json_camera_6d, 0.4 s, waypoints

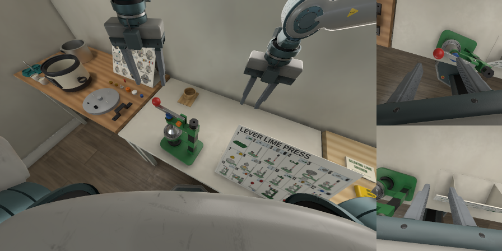R 230 -86 468, 0 53 85, 92 34 -21, 42. L -129 -154 431, -2 54 84, 100 5 -2, 75. Base. Camera 702, 0 -53 -85
{"right": {"position": [0.230, -0.086, 0.468], "rotation": [0.403, -0.775, 0.486, 0.915, 0.342, -0.214], "gripper": 0.042}, "left": {"position": [-0.129, -0.154, 0.431], "rotation": [0.054, -0.838, 0.543, 0.998, 0.054, -0.017], "gripper": 0.075}, "base": [0.000, 0.000, 0.000]}

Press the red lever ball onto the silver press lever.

{"right": {"position": [0.230, -0.086, 0.468], "rotation": [0.406, -0.774, 0.485, 0.914, 0.346, -0.213], "gripper": 0.042}, "left": {"position": [-0.134, -0.114, 0.495], "rotation": [0.053, -0.839, 0.542, 0.999, 0.051, -0.018], "gripper": 0.075}, "base": [0.000, 0.000, 0.000]}
